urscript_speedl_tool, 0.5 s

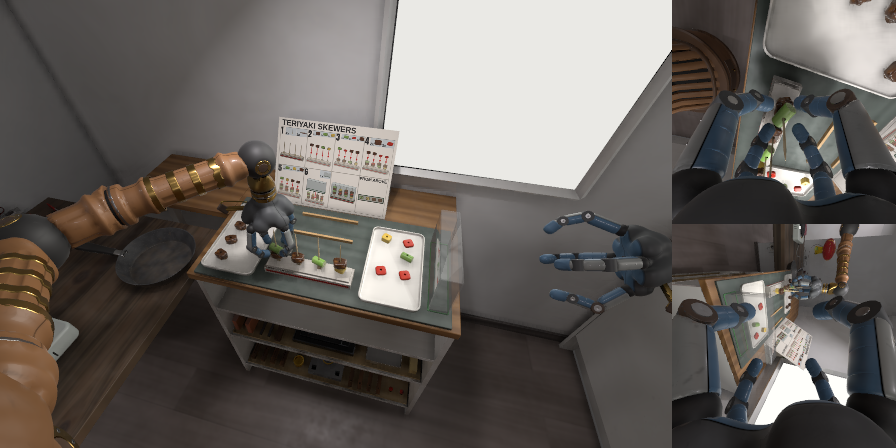R 451 499 392, -92 33 23, -5 -67 74, 112, tips 0 -66 179, 66 0 179, 0 66 178, -66 0 178. L -173 655 574, 0 100 0, -75 0 66, 46, tips 0 33 179, 32 0 178, 1 -33 179, -32 0 178. Base. Head 7 45. Camera 760, 0 71 71, 100 0 0

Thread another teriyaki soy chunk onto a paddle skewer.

speedl(in_tool([0.000, 0.000, 0.000, 0.00, 0.00, 0.00]), a=5) # right
rq_move(109) # right
set_thumb([0.000, 0.000, 0.000]) # right
set_index([0.000, 0.000, 0.000]) # right
set_middle([0.000, 0.000, 0.000]) # right
set_ring([0.000, 0.000, 0.000]) # right
speedl(in_tool([-0.003, 0.005, -0.179, 0.00, 0.00, 0.02]), a=5) # left
rq_move(194) # left
set_thumb([0.000, 0.000, 0.000]) # left
set_index([0.000, 0.000, 0.000]) # left
set_middle([0.000, 0.000, 0.000]) # left
set_ring([0.000, 0.000, 0.000]) # left
set_base([0.000, 0.000, 0.000])
set_head([0.00, 0.00])
